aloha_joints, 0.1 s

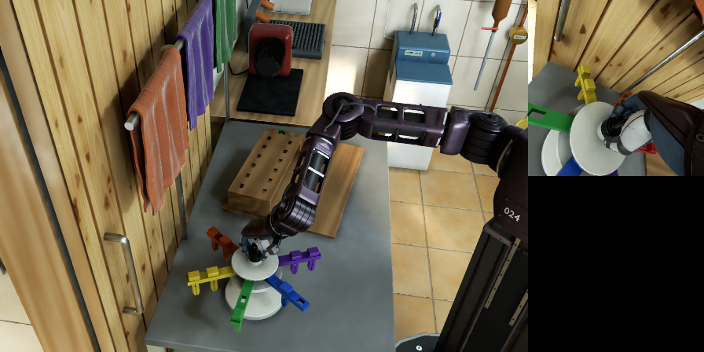R joints 95 59 -116 90 58 -82 115, 511 -410 154, 0 1 -100, 24 -97 -1, 22, tips 10 21 104, 20 56 105, 5 55 105, -8 34 48, -18 34 43. Torso joints 752. Base. Camera 1052 212 1093, -51 -57 -65, -75 66 2
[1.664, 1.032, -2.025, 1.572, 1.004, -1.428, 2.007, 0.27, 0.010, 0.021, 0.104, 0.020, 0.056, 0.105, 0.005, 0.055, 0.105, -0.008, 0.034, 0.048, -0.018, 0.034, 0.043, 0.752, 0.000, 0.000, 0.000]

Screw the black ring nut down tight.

[1.829, 0.815, -2.369, 1.377, 1.349, -1.428, 2.299, 0.09, 0.014, 0.029, 0.103, 0.019, 0.051, 0.104, 0.005, 0.052, 0.104, -0.008, 0.034, 0.048, -0.018, 0.034, 0.043, 0.752, 0.000, 0.000, 0.000]
